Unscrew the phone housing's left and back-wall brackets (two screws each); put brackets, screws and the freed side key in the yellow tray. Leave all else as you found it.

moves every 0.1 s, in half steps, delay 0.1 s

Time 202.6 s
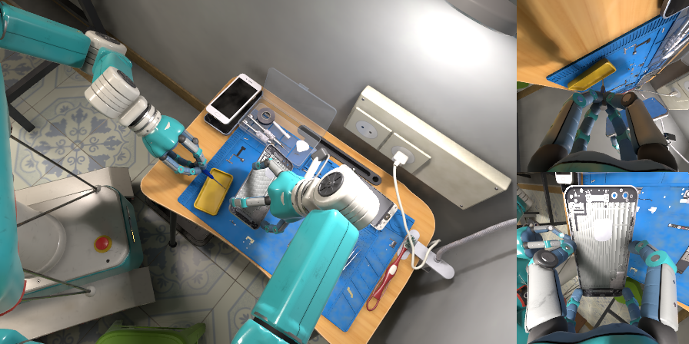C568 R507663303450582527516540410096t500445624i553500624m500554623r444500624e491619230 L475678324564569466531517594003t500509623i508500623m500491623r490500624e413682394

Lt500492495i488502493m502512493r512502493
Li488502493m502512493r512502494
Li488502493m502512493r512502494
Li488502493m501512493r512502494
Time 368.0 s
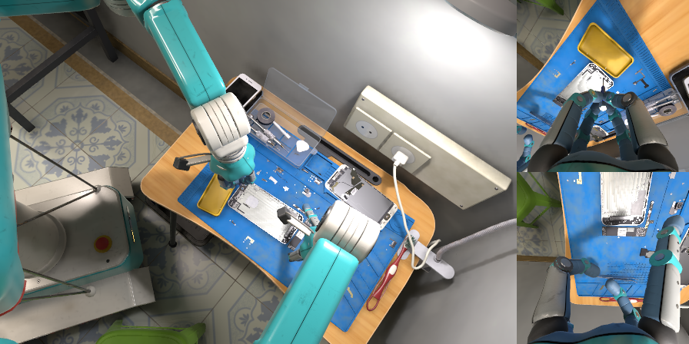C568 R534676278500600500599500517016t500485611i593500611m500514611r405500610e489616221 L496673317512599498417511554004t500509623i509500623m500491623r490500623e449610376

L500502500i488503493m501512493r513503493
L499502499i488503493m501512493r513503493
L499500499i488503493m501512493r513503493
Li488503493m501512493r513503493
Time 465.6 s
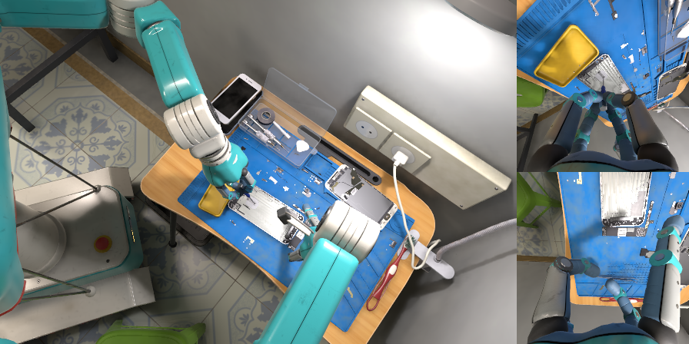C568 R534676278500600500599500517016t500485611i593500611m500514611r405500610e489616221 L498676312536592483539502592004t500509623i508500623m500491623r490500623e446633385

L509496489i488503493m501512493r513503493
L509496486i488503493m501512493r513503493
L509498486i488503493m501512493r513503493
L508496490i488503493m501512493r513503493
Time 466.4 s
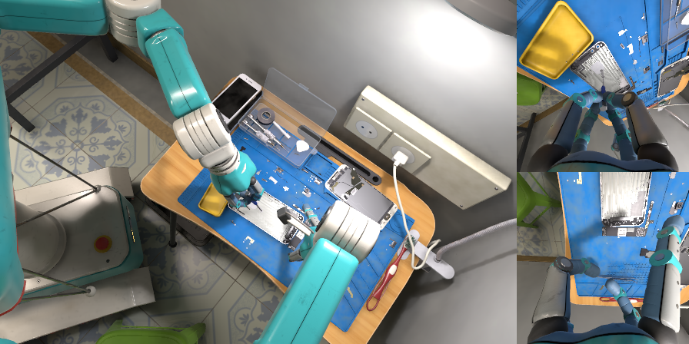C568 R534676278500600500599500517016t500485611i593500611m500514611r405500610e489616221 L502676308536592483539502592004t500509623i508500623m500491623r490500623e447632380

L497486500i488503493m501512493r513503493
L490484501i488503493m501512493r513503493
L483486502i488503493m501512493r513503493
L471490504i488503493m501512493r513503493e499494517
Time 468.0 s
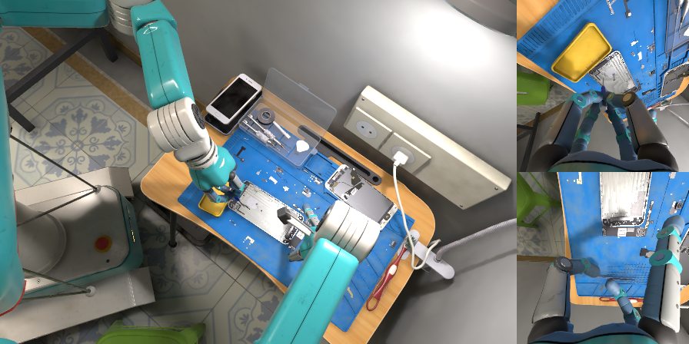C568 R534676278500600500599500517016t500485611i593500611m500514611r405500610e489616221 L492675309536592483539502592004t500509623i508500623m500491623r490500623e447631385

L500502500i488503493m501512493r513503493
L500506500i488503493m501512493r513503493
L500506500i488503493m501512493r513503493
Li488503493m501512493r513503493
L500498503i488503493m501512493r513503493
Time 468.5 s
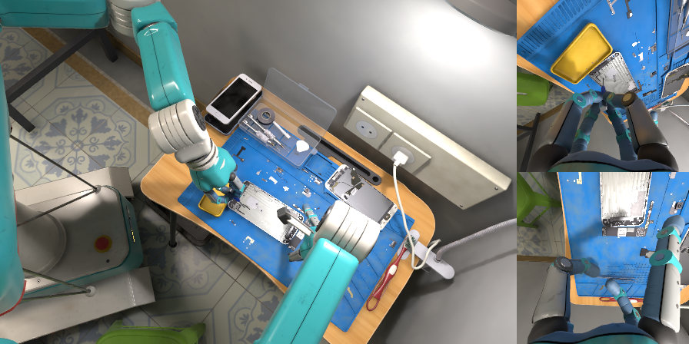C568 R534676278500600500599500517016t500485611i593500611m500514611r405500610e489616221 L493676309536592483539502592004t500509623i508500623m500491623r490500623e446632385

L501498504i488503493m501512493r513503493
L503498506i488503493m501512493r513503493
L504496507i488503493m501512493r513503493
L504496507i488503493m501512493r513503493
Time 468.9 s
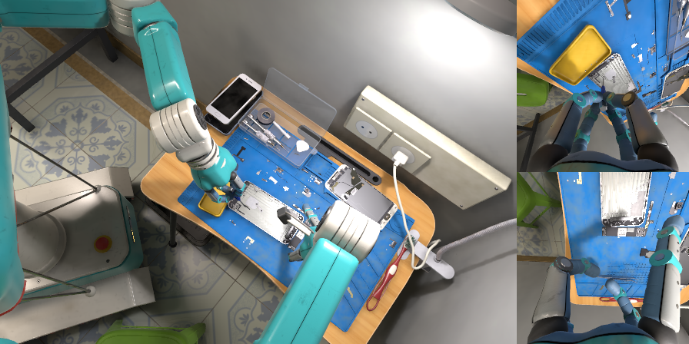C568 R534676278500600500599500517016t500485611i593500611m500514611r405500610e489616221 L493676310536592483539502592004t500509623i508500623m500491623r490500623e446632386

L503496506i488503493m501512493r513503493
L501498504i488503493m501512493r513503493
Li488503493m501512493r513503493
L501498501i488503493m501512493r513503493
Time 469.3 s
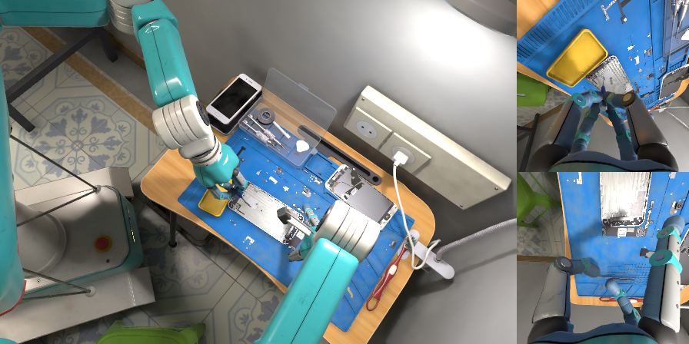C568 R534676278500600500599500517016t500485611i593500611m500514611r405500610e489616221 L494676312536592483539502592004t500509623i508500623m500491623r490500623e446632387

L500496500i488503493m501512493r513503493
L499492499i488503493m501512493r513503493
L494488497i488503493m501512493r513503493
L493480495i488503493m501512493r513503493
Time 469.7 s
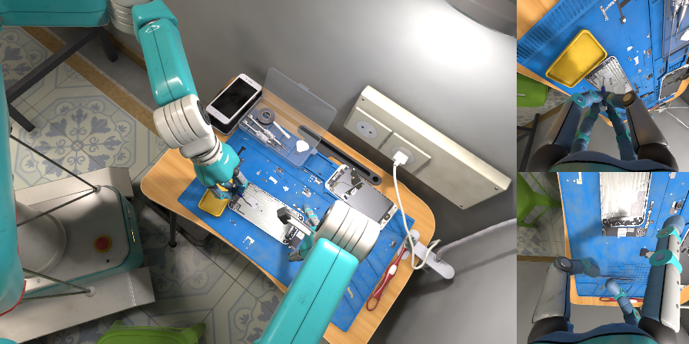C568 R534676278500600500599500517016t500485611i593500611m500514611r405500610e489616221 L494676312536592483539502592004t500509623i508500623m500491623r490500623e446632387

L493478495i488503493m501512493r513503493
L494484497i488503493m501512493r513503493
Li488503493m501512493r513503493
Li488503493m501512493r513503493
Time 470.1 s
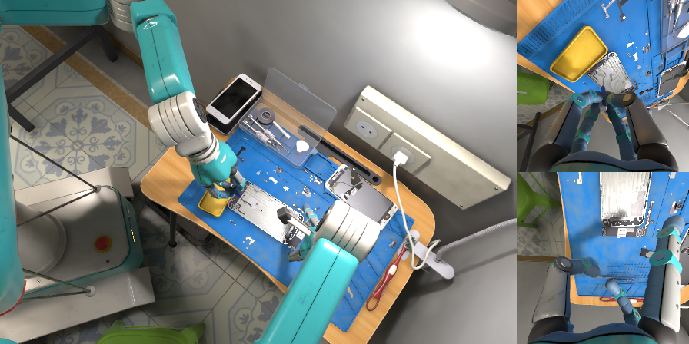C568 R534676278500600500599500517016t500485611i593500611m500514611r405500610e489616221 L493673311536592483539502592004t500509623i508500623m500491623r490500623e446631386

Li488503493m501512493r513503493
Rt500499500m500501500 L499490501i488503493m501512493r513503493
L497468503i488503493m501512493r513503493
L491446511497500497500i488503493m501512493r513503493
L470438535495500491500i488503493m501512493r513503493
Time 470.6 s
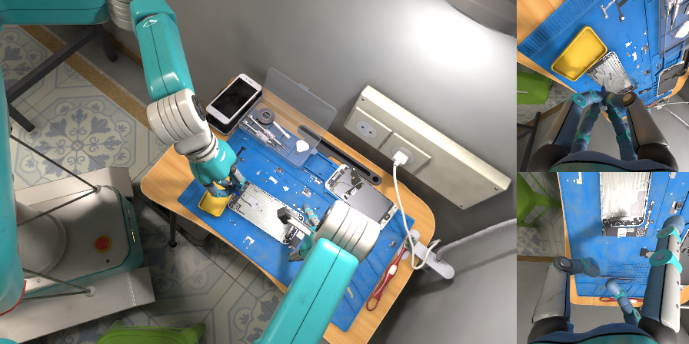C568 R534676278500600500599500517017t500485611i593500611m500515611r405500610e489616221 L493670311536592483539502592004t500509623i508500623m500491623r490500623e447629387

R493498504 L450442558492500485500i488503493m501512493r513503493
R481504517500496500500 L440446571492500483500t500492496i488503493m501513493r513503493
R464512532500494500500 L437448573491500481500t500491495i486503492m501514492r515503492e456486597
R448520550500490500500 L438450575491500481500t500490494i484503490m501516490r517503490
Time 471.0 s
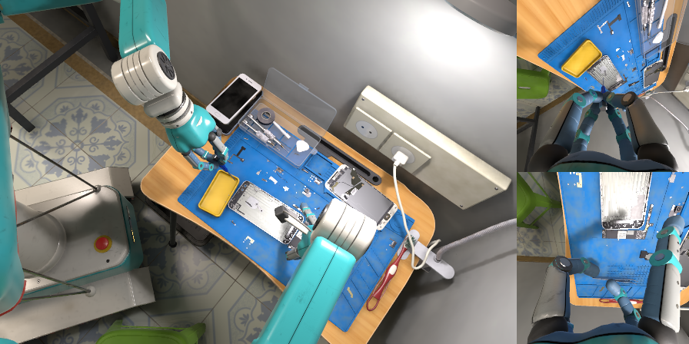C568 R532676279500600500598500517017t500485611i593500611m500515611r405500610e489617221 L484658322544587478539503592004t500509623i508500623m500491623r490500623e442626401

R436524561500488500500 L438450575490502482500t500489494i484503490m501517489r518503489
R432526565500488500500 L437450573490502482500i484503490m501517489r518503489
R432526565500488500500 L440452571491500484500i484503490r517503489
R432526565500488500500e505512541 L447458561492500485500i484503490m501517490r517503490e426482570
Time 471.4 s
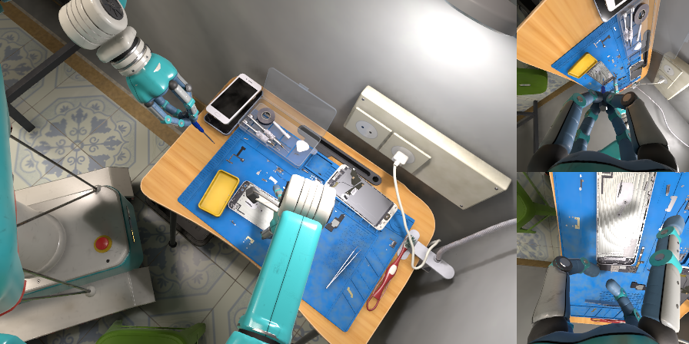C568 R520682292500600500597500525017t500485611i593500611m500515611r405500610e490620226 L471647338556578471540505592003t500508623i508500623m500492623r491500623e429623421

R433524560500490500500e504510543 L458466543496502487500t500490495i485503491m501516491r516503491e447508548
R442518552500492500500e502512538 L469472520499506490500t500493496i488503493m501512493r512503493e493594493
R455516543500492500500e501514534 L482484519497502494500t500491495i487503492m501514492r514503492e519660450
R469512531500494500500e500510524 L493496519496496498500t500492495i487503493m501513493r513503493e514622455
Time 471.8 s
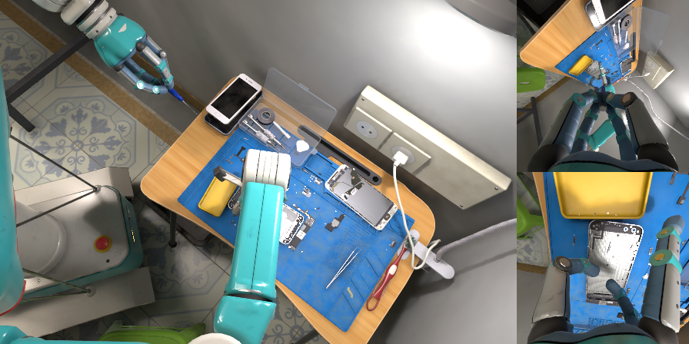C568 R506687304500600500595500533017t500484611i593500611m500515611r405500610e491622235 L462640347563571468542504591003t500508623i508500623m500491623r491500623e419629430

R479504519 Lt500491495i486503492m501515492r515503492e502546482
R490498507 L500494500t500492495i487503493m501513492r514503492
R496500501501498501500 Lt500492496i488503493m501512493r513503493
Li488503493m501512493r513503493
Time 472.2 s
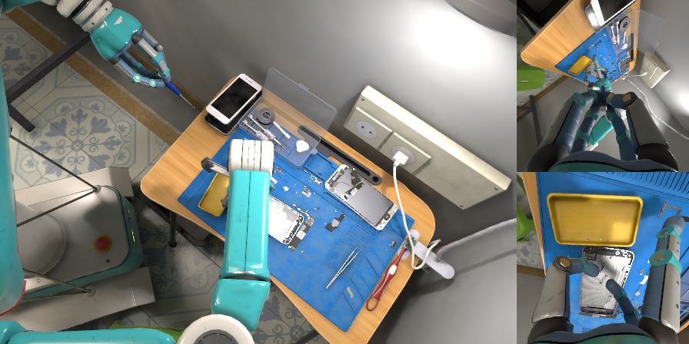C568 R502689309500600500594500535017t500484611i593500611m500515611r405500610e491624239 L461639350564570468541505591003t500508623i508500623m500491623r490500624e421645424

R500496500 Li488503493m501512493r513503493
Li488503493m501512493r513503493
Li488503493m501512493r513503493
R500498500 Li488503493m501512493r513503493
R500506500 Li488503493m501512493r513503493
R500516497500502500500 Li488503493m501512493r513503493
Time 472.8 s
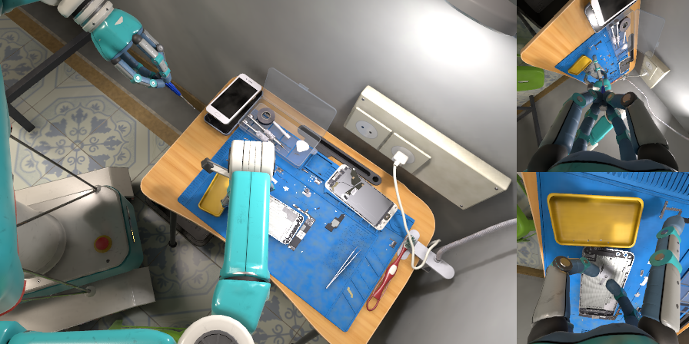C568 R502690309499600500593501536017t500484611i593500611m500515611r405500610e491624238 L461639350564570468540505591004t500508623i509500623m500491623r490500624e421644424

R500518497 Li488503493m501512493r513503493
R500514500 Li488503493m501512493r513503493
R499510501 Li488503493m501512493r513503493
R497508500 Li488503493m501512493r513503493
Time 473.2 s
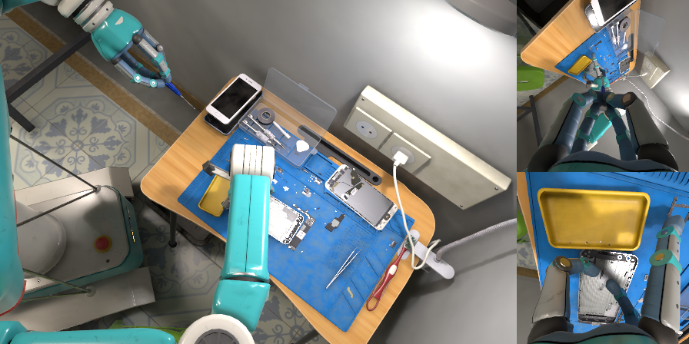C568 R502694309499600500594501535017t500484611i593500611m500515611r405500610e491626239 L461639350564570468540505591004t500508623i509500623m500491623r490500624e421644424

R499504499 Li488503493m501512493r513503493
Li488503493m501512493r513503493
R500500500 Li488503493m501512493r513503493
Li488503493m501512493r513503493
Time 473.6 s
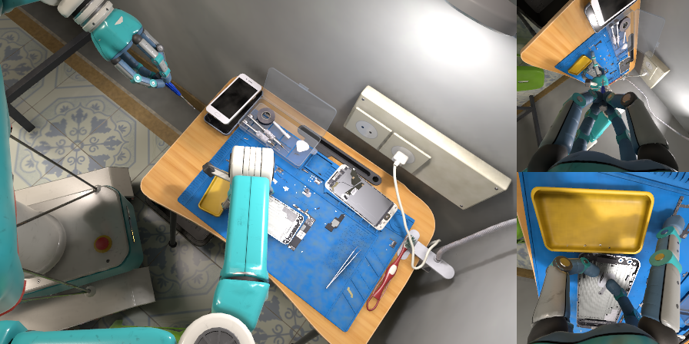C568 R502695309499600500594501535017t500485611i593500611m500515611r405500610e491627239 L461639350564570468541505591004t500508623i509500623m500491623r490500624e421644424

Li488503493m501512493r513503493
Li488503493m501512493r513503493
Rt500505500m500495500 Li488503493m501512493r513503493
Li488503493m501512493r513503493
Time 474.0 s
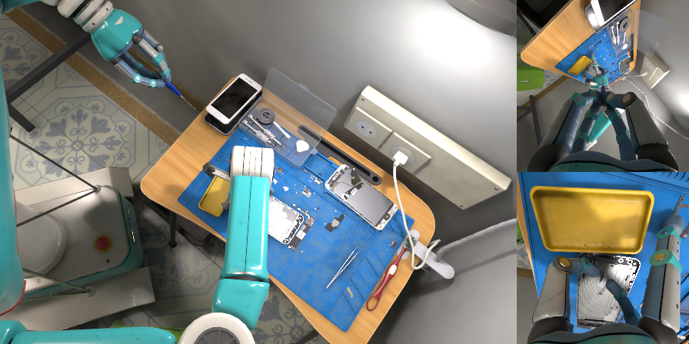C568 R502695309499600500594501535017t500485611i593500611m500515611r405500610e491627239 L461639350564570468541505591004t500508623i509500623m500491623r490500624e421644424

Li488503493m501512493r513503493
Rt500504500m500496500 Li488503493m501512493r513503493
Rt500504500m500496500 Li488503493m501512493r513503493
Rt500504501m500496501 Li488503493m501512493r513503493
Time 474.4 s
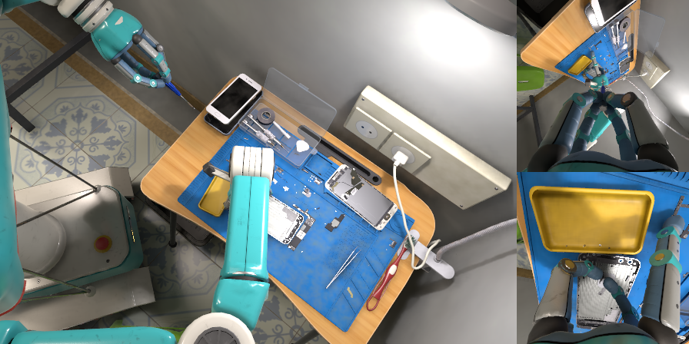C568 R502695309499600500594501535005t500491611i593500611m500510611r405500610e491627239 L461639350564570468540505591004t500508623i509500623m500491623r490500624e421644424

Rt500504501m500496501 Li488503493m501512493r512503493
Rt500504500m500496500 Li488503493m501512493r512503493
Rt500501499i503500497m500498499 Lt500492495i488503493m501512493r513503493
Rt500502498i502500499m500496497r501500500 Li488503493m501512493r513503493
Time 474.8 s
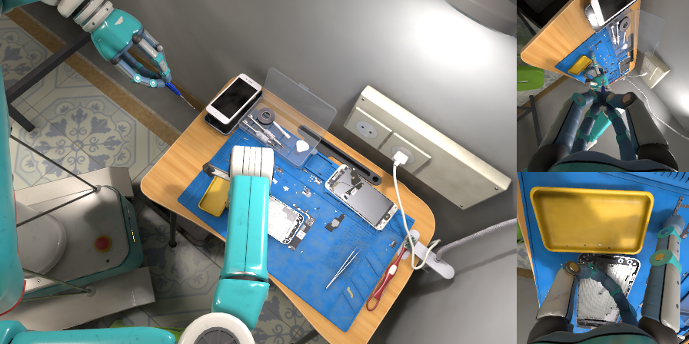C568 R502695309499600500594501535000t500495611i593500611m500506611r405500610e491627239 L461639350564570468541505591004t500508623i509500623m500491623r490500623e421644424

Rt500503497i499500501m500495496r504500503 Li488503493m501512493r512503493
Ri497500503r505500504 Li488503493m501512493r512503493
Ri495500504r504500503 Li488503493m501512493r513503493
Rr504500503 Li488503494r513503494
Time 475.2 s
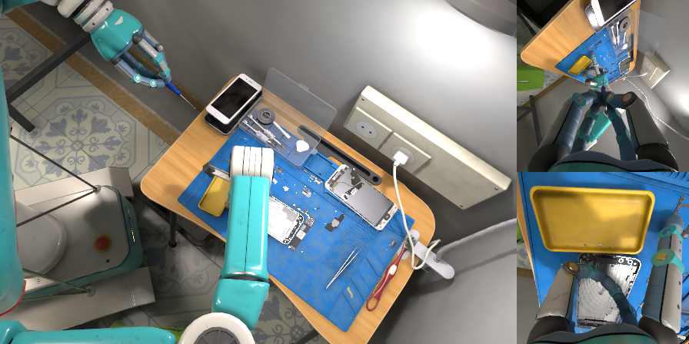C568 R502695309499600500594501535000t500495611i592500613m500505610r409500613e491627239 L461639350564570468541505591004t500508623i508500623m500491623r490500623e421644424

Ri496500503 Li488503494r512503494
R500496500 Li488503494m501512493r513503493
R500490500 Li488503493m501512493r513503493
R499484499 Li488502493m501512493r513503493
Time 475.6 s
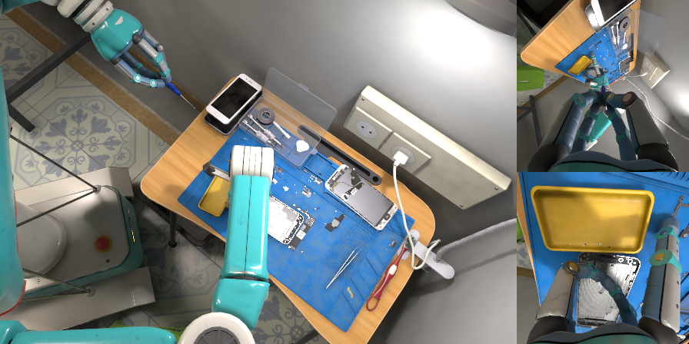C568 R502695309499600500594501535000t500495611i590500614m500505610r411500615e491627239 L461639350564570468541505591004t500508623i509500623m500491623r490500624e421644424

R497480500i497500502m500496498r501500501 Li488502493m501512493r513503493
R499478501 Lt500492496i488502493m501512493r513502493
R499478501 Li488502493m501512493r513502493
R500478500t500504497i497500502 Li488502493m501512493r513502493
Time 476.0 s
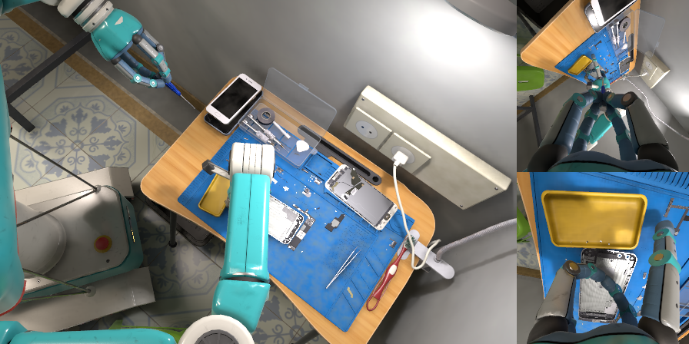C568 R502691309499600500594501535000t500495611i586500616m500505610r414500617e491625238 L461639350564570468541505591004t500509623i508500623m500491623r490500624e421644424

R500480500 Li488502494r513502493
R500484500 Li488502493m501512493r513502493
Li488502494r513502493
R499494499 Li488502493m501512493r513502493
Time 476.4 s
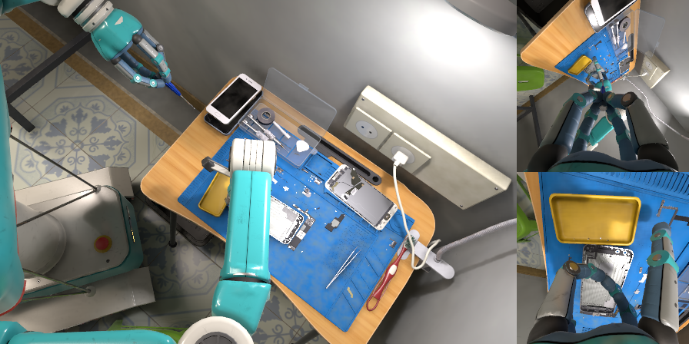C568 R502688309499600500594501535000t500495611i584500618m500505611r413500616e491624238 L461639350564570468541505591004t500508623i509500623m500491623r490500624e421644424

Li488502493m501512493r513502492
Li488502493m501512493r513502493
Li488502493m501512493r513502493
Li488502493m501512493r513502493
R499496501499498499500 Li488502493m501512493r513502493
R496492501499492499500 Li488502493m501512493r513502493
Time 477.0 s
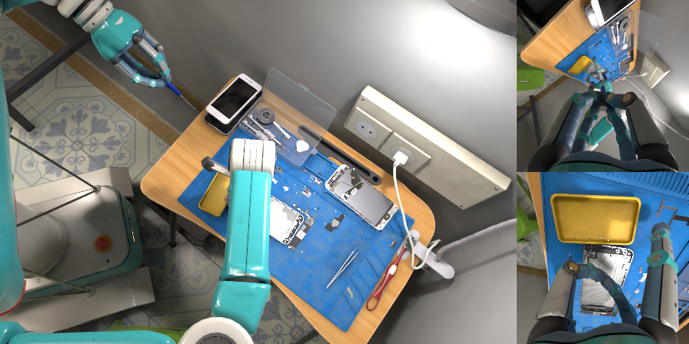C568 R502688309499600500594501535000t500495611i584500618m500505611r413500616e491623238 L461639350564570468541505591004t500508623i509500623m500491623r490500624e421644424

R491490502500486500500 Li488502493m501512493r513502493
R484492503500478500500 Li488502493m501512493r513502493
R480496505500470500500 Li488502493m501512493r513502493
R477496505500464500500 Li488502493m501512493r513502493
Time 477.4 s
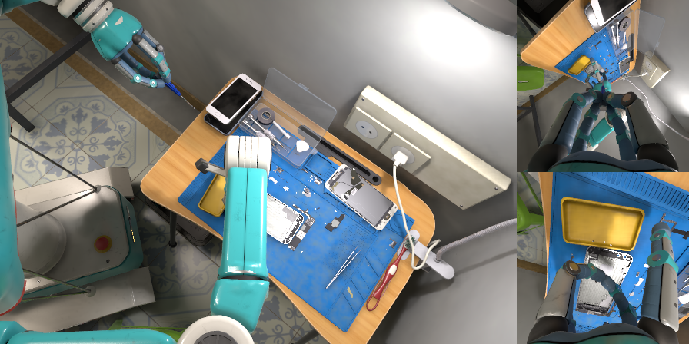C568 R499687310500600500588500547000t500495611i584500618m500505611r413500616e491623238 L461639350564570468541505591004t500508623i509500623m500491623r490500624e421644424

R477498505500464500500e500494503 Li488502493m501512493r513502493
R478498506500466500500 Li488502493m501512493r513502493
R478498506501466501500 Li488502493m501512493r513502493
R478498506501466501500 Li488502493m501512493r513502493
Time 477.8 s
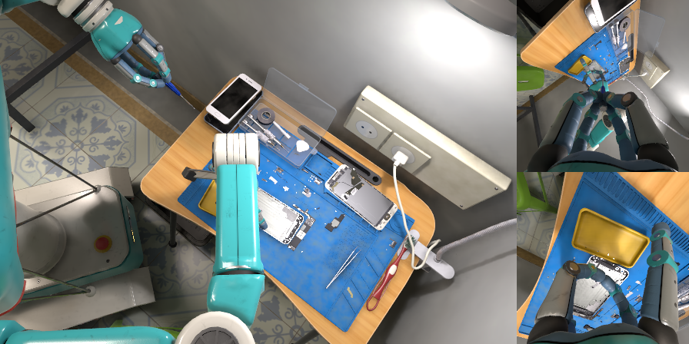C568 R495687311500600500573501568000t500495611i584500618m500505611r413500616e491622239 L461639350564570468541505591004t500508623i509500623m500491623r490500624e421644424

R477498505501466499500 Li488502493m501512493r513502493
R477498505501464499500 Li488502493m501512493r513502493
R480498505500464500500 Li488502493m501512493r513502493
R478498506500466500500 Li488502493m501512493r513502493
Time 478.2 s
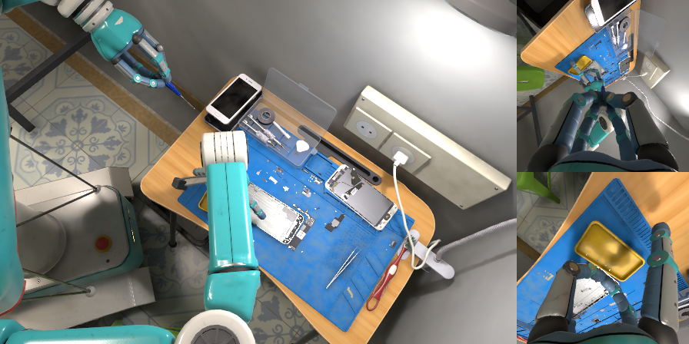C568 R490687312500600500553500585000t500495611i584500618m500505611r413500616e491623240 L461639350564570468541505591004t500508623i509500623m500491623r490500624e421644424

R478496506500466500500 Li488502493m501512493r513502493
R478496506500466500500 Li488502494m501512494r513502493
R478498506500466500500 Li488502494m501512494r513502493
R479500503500466500500e500496508 Li488502493m501512493r513502493
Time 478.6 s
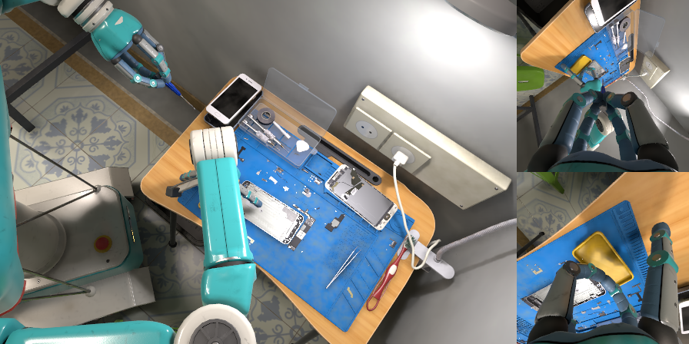C568 R486687313500600500529500596000t500495611i584500618m500505611r413500616e491623241 L461639350564570468541505591004t500508623i509500623m500491623r490500624e421644424

R479504503500468500500 Li488502493m501512493r513502493
R486520502500478500500 Li488502493m501512493r513502493
R493534501500490500500 Li488502493m501512493r513502493
R499528501 Li488502493m501512493r513502493
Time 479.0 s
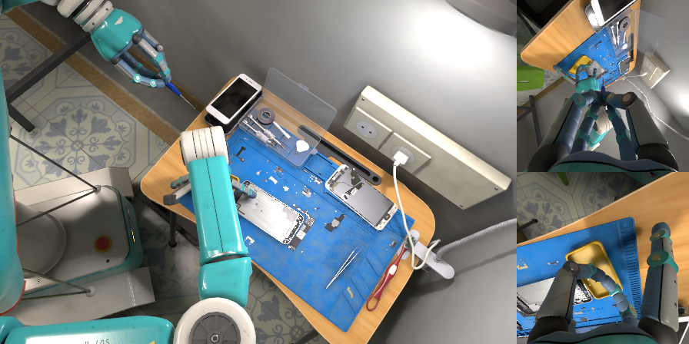C568 R483691314500600500510500599000t500495611i584500618m500505611r413500616e491623243 L461639350564570468541505591004t500508623i509500623m500491623r490500624e421644424

R499512501 Li488502493m501512493r513502493
R500502500 Li488502493m501512493r513502493
Li488502493m501512493r513502493
Rt500505496m500497499 Li488502493m501512493r513502493
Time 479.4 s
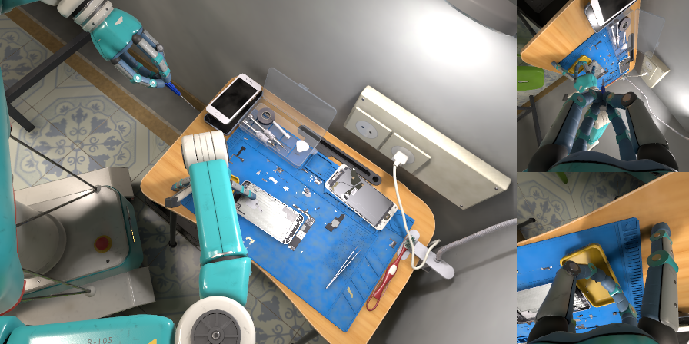C568 R483694314500600500510500600000t500495611i584500618m500505611r413500616e491626243 L461639350564570468541505591004t500508623i509500623m500491623r490500624e421644424

R499500499 Li488502493m501512493r513502493
Li488502493m501512493r513502493
Rt500503497m500498499 Li488502493m501512493r513502493
Rt500501500m500499500 Li488502493m501512493r513502493
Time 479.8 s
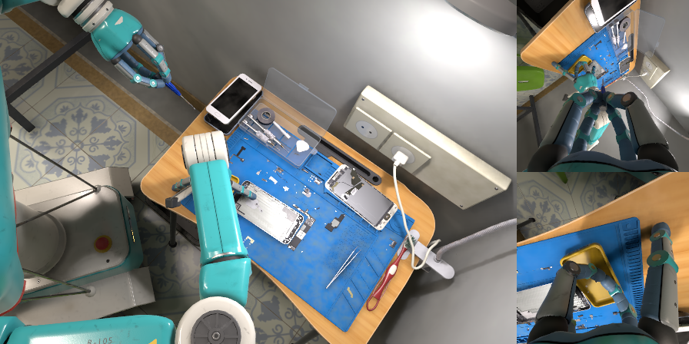C568 R483694314500600500510500600000t500495611i584500618m500505611r413500616e491626243 L461639350564570468541505591004t500508623i509500623m500491623r490500624e421644424

Rt500499500m500501500 Li488502493m501512493r513502493
Rt500497500m500503500 Li488502493m501512493r513502493
Rt500496500m500504500 Li488502493m501512493r513502493
Rt500494500i502500499m500507501r499500499 Li488502493m501512493r513502493
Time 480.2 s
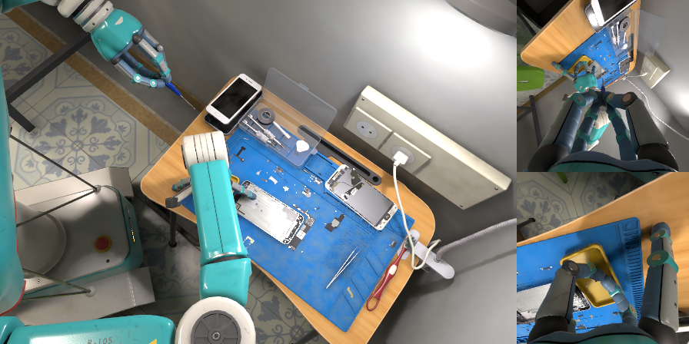C568 R483694314500600500510500600000t500493611i584500618m500506610r413500616e491626243 L461639350564570468541505591004t500508623i509500623m500491623r490500624e421644424

Ri507500495m500508502r495500496 Li488502493m501512493r513502493
Ri507500495m500508502r493500494 Li488502493m501512493r513502493
Rm500507502 Li488502493m501512493r513502493
Rt500499500m500506502r494500496 Li488502493m501512493r513502493
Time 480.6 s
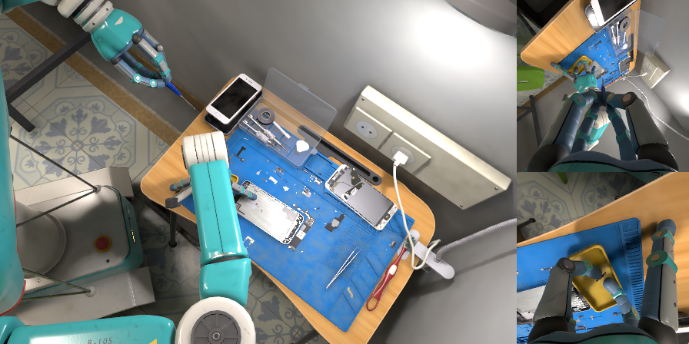C568 R483694314500600500510500599009t500489611i589500615m500511610r411500615e491626243 L461639350564570468541505591004t500508623i509500623m500491623r490500624e421644424

Rt500499500i503500497m500506502r496500497 Li488502493m501512493r513502493
Ri503500497 Li488502493m501512493r513502493
Ri504500497r496500496 Li488502493m501512493r513502493
Ri507500494m500502501 Li488502493m501512493r513502493
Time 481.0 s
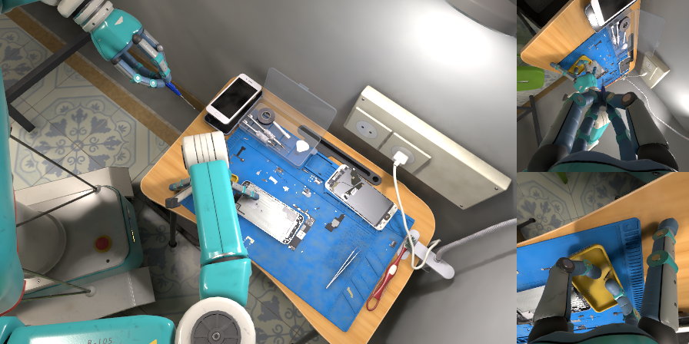C568 R483694314500600500510500599012t500488611i589500614m500514611r407500612e491626243 L461639350564570468541505591004t500508623i509500623m500491623r490500624e421644424

Rt500502499i506500495m500497498r498500498 Li488502493m501512493r513502493
R497492500i503500497m500496498 Li488502493m501512493r513502493
R497474500t500500499i502500498m500498499r497500497 Li488502493m501512493r513502493
R503456500500504500500t500496501i503500498m500502501 Li488502493m501512493r513502493
